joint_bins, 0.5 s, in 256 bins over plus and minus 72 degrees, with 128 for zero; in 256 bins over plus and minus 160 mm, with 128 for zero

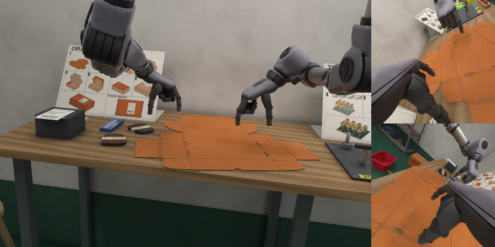R joints -1 2 87 -141 87 88, 357 -82 97, 0 0 -100, 1 100 0, 61, tips 15 -7 124, 25 94 126, 5 44 74, -11 40 66, -27 38 60. L joints 8 16 70 -121 69 96, 463 197 96, 4 -8 -100, -41 91 -8, 61, tips 15 7 124, 25 -94 126, 5 -44 74, -11 -40 66, -27 -37 60. Torso joints 648. Base. Camera -601 171 371, 96 -4 -29, -3 -100 6

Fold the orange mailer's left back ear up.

131 124 101 126 109 114 126 128 133 129 128 123 128 128 128 128 128 128 128 128 128 128 133 123 104 130 117 110 88 128 114 117 127 137 117 128 128 128 128 128 128 128 128 128 128 128 128 128
